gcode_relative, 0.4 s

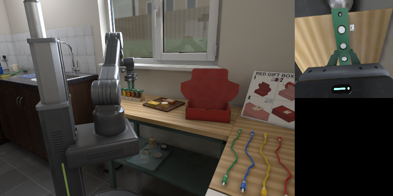R 314 652 854, -1 0 -100, 76 65 0, 37. Base. Camera -2 -811 1208, 28 92 -28, 95 -30 -3

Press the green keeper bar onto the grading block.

G91 G1 X-0.1 Y0.1 Z-6.7 A0.0 B0.0 C0.0 S0.0
